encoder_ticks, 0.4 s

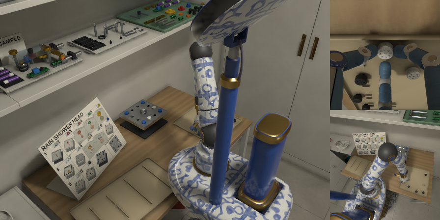R joints 35 33 -13 135 10 8 -24, 278 -268 26, -1 -14 -99, 85 -52 7, 22, tips 0 -20 147, 17 11 146, -14 8 145. Torso joints 577. Base. Camera -408 829 1118, 53 -61 -59, -76 -65 -2
2442,2425,1898,3580,2163,2134,1778,22,0,-20,147,17,11,146,-14,8,145,577,0,0,2048

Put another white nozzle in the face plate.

2372,2368,1862,3560,2137,2212,1788,7,0,-17,145,15,6,146,-14,8,145,577,0,0,2048
